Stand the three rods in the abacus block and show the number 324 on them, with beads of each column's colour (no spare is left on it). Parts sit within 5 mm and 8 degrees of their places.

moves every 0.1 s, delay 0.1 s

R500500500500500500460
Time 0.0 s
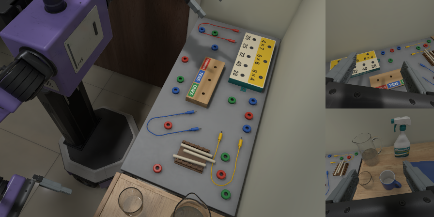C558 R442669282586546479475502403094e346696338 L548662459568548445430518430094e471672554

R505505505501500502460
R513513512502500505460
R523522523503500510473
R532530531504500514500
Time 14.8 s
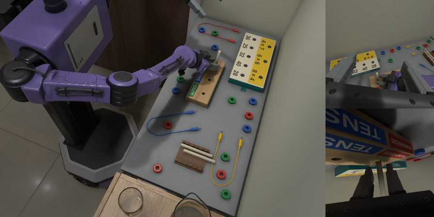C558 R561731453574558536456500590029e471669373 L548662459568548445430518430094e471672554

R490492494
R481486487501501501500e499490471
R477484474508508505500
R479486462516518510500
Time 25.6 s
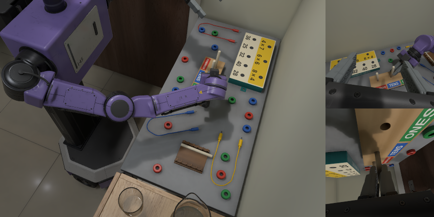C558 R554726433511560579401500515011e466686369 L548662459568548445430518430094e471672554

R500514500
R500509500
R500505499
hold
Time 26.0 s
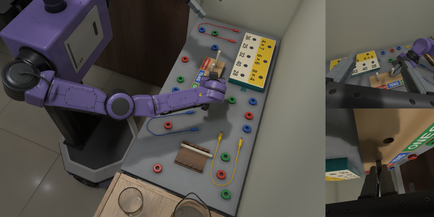C558 R554730434511560579401500515011e466687371 L548662459568548445430518430094e471672554

hold
R500501500500500500518
hold
hold
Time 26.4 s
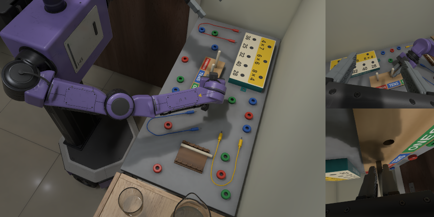C558 R554731433512560579401500515028e466687371 L548662459568548445430518430094e471672554

hold
R499498498
R498492488
R497487475499500498500
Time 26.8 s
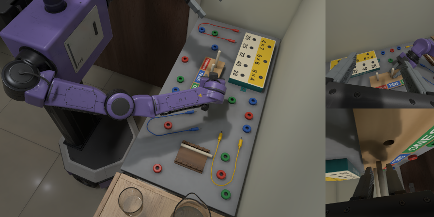C558 R553730433512560579401500515029e466687371 L548662459568548445430518430094e471672554

R496486457492497491500
R496489443485494481500
R496496434475489472500
R498503429468485467500
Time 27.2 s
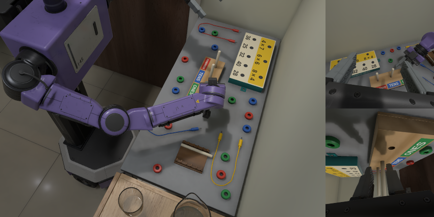C558 R553726418518567572402515510029e463689358 L548662459568548445430518430094e471672554

R498507428462482466500
R499508427459480468500
R499506426457478472500
R499506425455477476500
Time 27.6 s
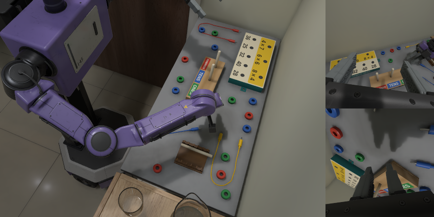C558 R552728393536583544417549475029e456688339 L548662459568548445430518430094e471672554

R499505425453477480500e483479468
R498505426451477484500
R498503427451477488500
R498502430453479492500
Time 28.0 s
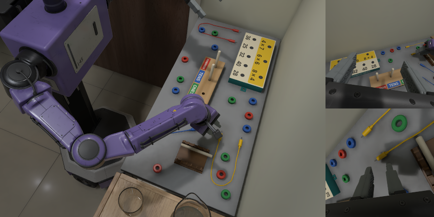C558 R552730368549587507442539428029e450680327 L548662459568548445430518430094e471672554

R498501443461484496500
R498501459471489499500
R499500477483494500500
R500500488491497501500
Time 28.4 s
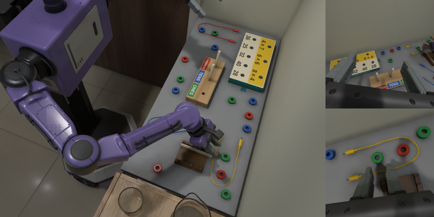C558 R551731349555581479459505409029e447673321 L548662459568548445430518430094e471672554

hold
hold
hold
R499510500
R499519500500500499500
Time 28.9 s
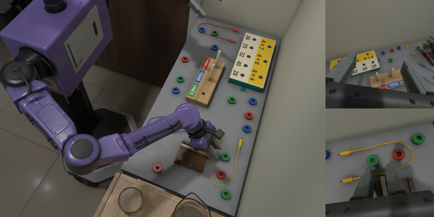C558 R551731347555580476461500408029e448672321 L548662459568548445430518430094e471672554

R498525500
R498523501
R497516501
R496510502
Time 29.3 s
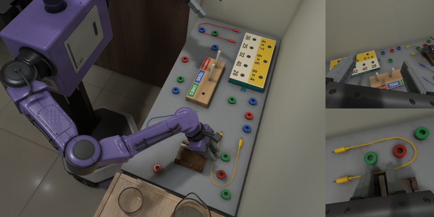C558 R551737347556580476461500408029e448675322 L548662459568548445430518430094e471672554

R497504501
hold
hold
hold
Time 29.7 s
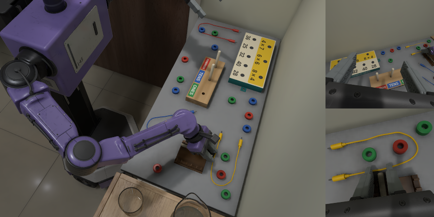C558 R549740348556580476461500408029e447676322 L548662459568548445430518430094e471672554

R500500500500500500472
hold
hold
hold
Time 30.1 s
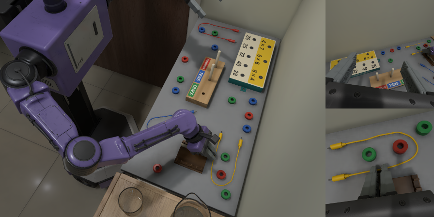C558 R550740348556580476461500408011e447677322 L548662459568548445430518430094e471672554

R499500498
R498500495
R496499490
R494499486
R494500486
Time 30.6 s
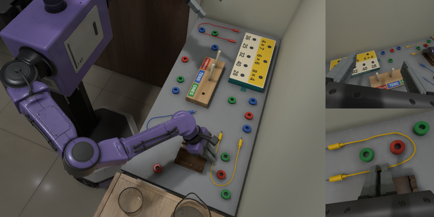C558 R549740345556580476461500408011e446676321 L548662459568548445430518430094e471672554

R496500490
R498501495500500500515
hold
hold
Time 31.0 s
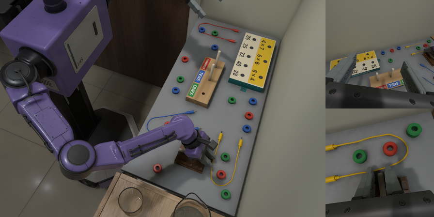C558 R547740342556580476461500408026e444676319 L548662459568548445430518430094e471672554

hold
R498499501
R495496502
R489495505
R482496507e490500492
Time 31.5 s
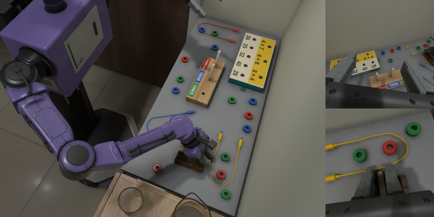C558 R546740343556580476461500408026e444676319 L548662459568548445430518430094e471672554

R476499510
R474501511
R478501509
R485501506500500501500
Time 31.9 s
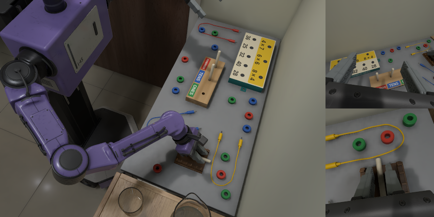C558 R539739346556579476461500408026e440676316 L548662459568548445430518430094e471672554

hold
hold
hold
R500501501
R500502501
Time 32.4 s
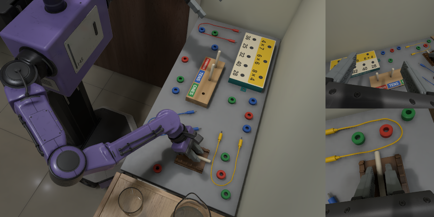C558 R536739347555580476461500408026e438675314 L548662459568548445430518430094e471672554

hold
R500502500500500500475
hold
hold
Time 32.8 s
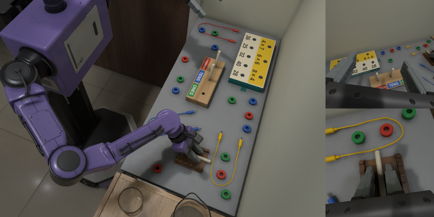C558 R536740347555580476461500408026e438676315 L548662459568548445430518430094e471672554

hold
hold
hold
R500498501
R500488503501500500500
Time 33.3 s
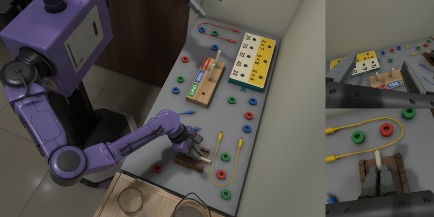C558 R536740347555580476461500408011e438676315 L548662459568548445430518430094e471672554

R501477508505502500500
R504474524518508500500
R507479542534515500500
R509484557545521502500
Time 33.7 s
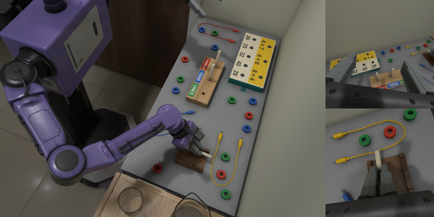C558 R537733352554582483456511411011e438674314 L548662459568548445430518430094e471672554

R510486562550524505500
R510486565551525510500e511528518
R509486565550525514500e514529523
R508485565549524519500
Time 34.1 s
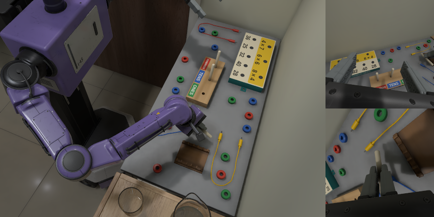C558 R540729373548586518432549445011e441680318 L548662459568548445430518430094e471672554

R508484565547524523500
R508484565546523528500
R508484564544521531500
R507484562541519534500
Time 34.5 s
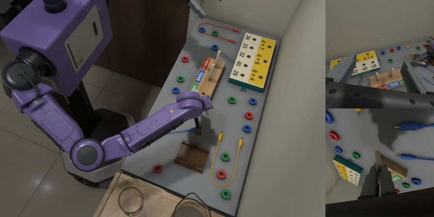C558 R543723395534578553410543496011e448689328 L548662459568548445431518430094e471672554

R506486558536516534500
R505495543526511526500
R503505527515506515500
R501510512
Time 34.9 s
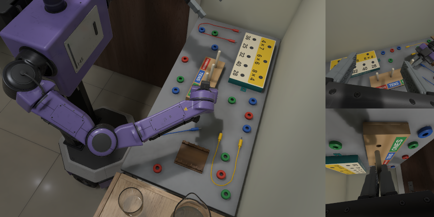C558 R545720414520562576403504522011e455693342 L548662460568548445431518430094e471672554

R500507505
R500503501500500500500
hold
hold
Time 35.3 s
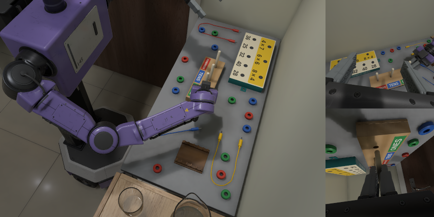C558 R545722416519560578403500524011e456695345 L548662459568548445430518430094e471672554

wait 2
R500502500
R500506500
R500510500
R500513500
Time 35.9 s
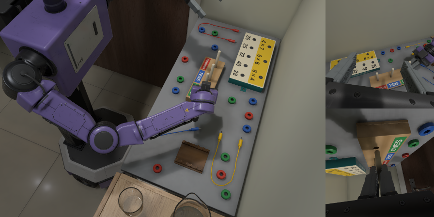C558 R545723416519560577403500524011e456695345 L548662459568548445430518430094e471672554

R500515500
R500517500
R500514499
R500510500
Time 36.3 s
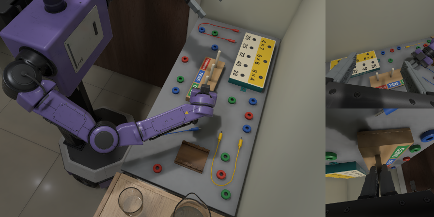C558 R545728416519560578403500524011e455697347 L548662459568548445430518430094e471672554

hold
hold
hold
R500501500500500500518
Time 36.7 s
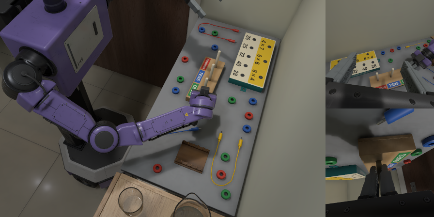C558 R545730416519560578403500524011e455697347 L548662459568548445430518430094e471672554

hold
hold
hold
R499498498
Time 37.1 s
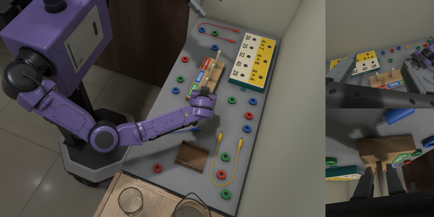C558 R545731416519560578403500524029e455698347 L548662459568548445430518430094e471672554

R497492488
R495486476499499499500
R496486462493493495500
R499490453484485490520
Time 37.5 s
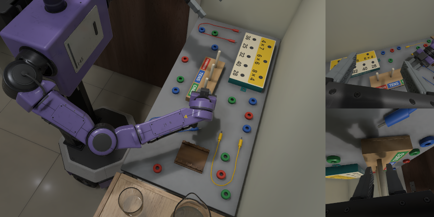C558 R544728411519561577403501523029e454697344 L548662459568548445430518430094e471672554

R505497448474476483500
R510504446468470479500
R513508445464466476500
R515509444462465476500
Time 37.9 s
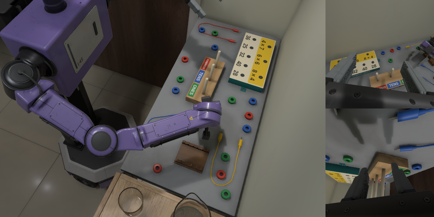C558 R546727393514578561403524492049e457687339 L548662459568548445431518430094e471672554

R516508443461465475500
R517507443461465475500
R518506443462465475500e496487487
R519505444462465475500
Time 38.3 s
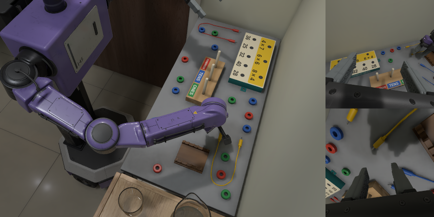C558 R552730374521594528427534441049e459676337 L548662459568548445430518430094e471672554

R519505445462466475500
R519503447463466475500
R516502455468470479500
R513501465474476483500
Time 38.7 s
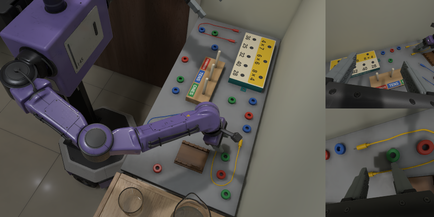C558 R558732355543590499467515407049e456674331 L548662459568548445430518430094e471672554

R508500480484486489500
R504500491
hold
hold
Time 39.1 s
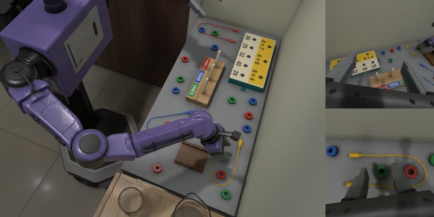C558 R561732348555583491485500401049e452674326 L548662459568548445430518430094e471672554

hold
R502511499
R505521498
R506527498
R506523499
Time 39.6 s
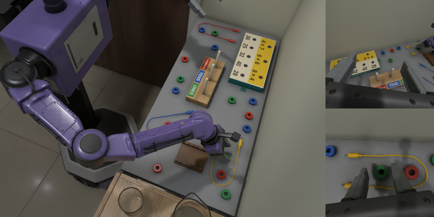C558 R562735348555583491484500401049e453676327 L548662459568548445430518430094e471672554

R504515500
R501508500
hold
hold
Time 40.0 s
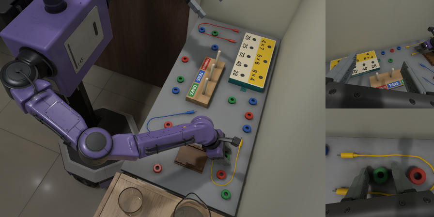C558 R563741347555583491484500401049e454679330 L548662459568548445430518430094e471672554

R500500500
R500500500500500500460
R500500500500500500460
R500500500500500500463
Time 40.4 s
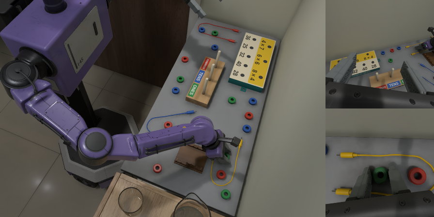C558 R563741347555583491484500401032e454679330 L548662459568548445430518430094e471672554

hold
R500498501
R499487504500498500500
R498474510500496500500
R494465525500494500500
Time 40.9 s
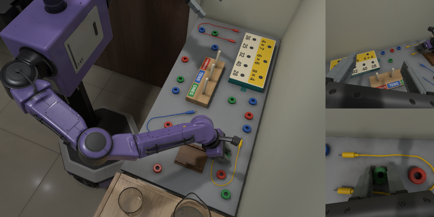C558 R563739348555583492485500401032e454678330 L548662459568548445430518430094e471672554

R490464542500493500500
R488465554500492500500e505486501
R487467559500492501500e507487505
R487468561500492501500
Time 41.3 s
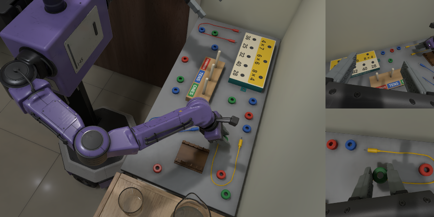C558 R560727362556583496494500400032e454673328 L548662459568548445430518430094e471672554

R486467561500492500500
R486467561500492500500
R486467560500492500500
R486468561500492501500
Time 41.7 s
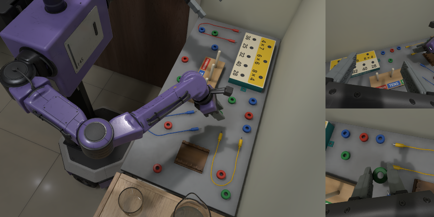C558 R555716383556583501503500400032e457668331 L548662459568548445430518430094e471672554

R486471561500492501500
R486478562501492500500
R486486561501492500500
R488494550500494500500
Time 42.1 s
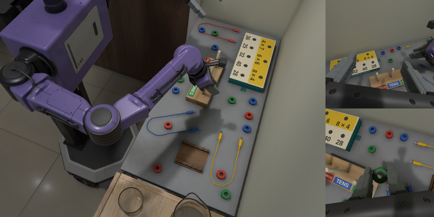C558 R550706404555583507512500401032e462662338 L548662459568548445431518430094e471672554

R492498536500495500500
R495501521
R497502511
hold
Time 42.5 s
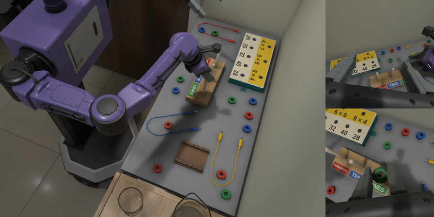C558 R548706416555583510518500402032e465660345 L548662460568548445430518430094e471672554

hold
hold
R500502500
R501505499
R501510499
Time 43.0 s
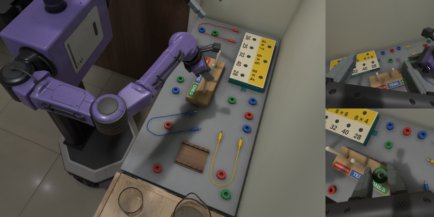C558 R547706417555583510518500402032e466661346 L548662459568548445430518430094e471672554

R500514499
R500523500
R499533500
R500544500e498527502
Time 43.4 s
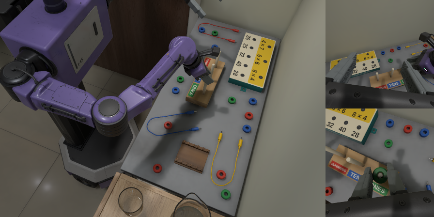C558 R548712417555583510518500402032e466663346 L548662459568548445430518430094e471672554

R500549500
R499547500
R499538500
R499525500
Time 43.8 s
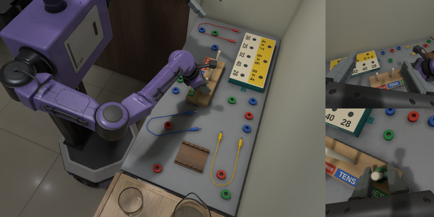C558 R548728417555583510518500402032e465672347 L548662459568548445430518430094e471672554

R500515500
R500507500
hold
hold
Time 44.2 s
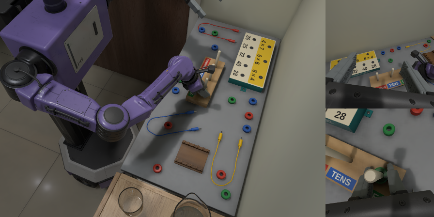C558 R548733417555583510518500402032e465676348 L548662459568548445430518430094e471672554

R499500500500500500516
hold
hold
hold
